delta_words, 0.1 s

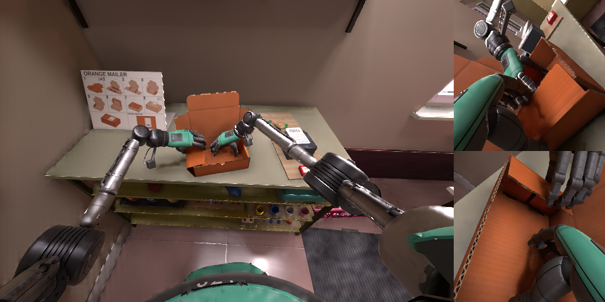R -3 533 481, -1 100 1, -100 -1 7, 88, tips 15 -4 124, 21 96 126, 3 102 124, -12 96 122, -27 96 107. L -134 478 458, 28 88 39, -94 34 -9, 67, tips 14 -1 125, 23 -85 125, 4 -83 124, -12 -83 122, -27 -85 109. Base. Head -7 44. Camera 549, 1 73 69, 100 -1 0

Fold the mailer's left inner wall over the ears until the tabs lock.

R right 5 down 17 near 1 tipnear 1 tipright 1 close 14t501509501i500496501m501493501r500500500l500501499 L down 5 away 5 ccw 1 tipleft 2 close 16t503464498i498520498m500507499r500500500l500500500 B500500500
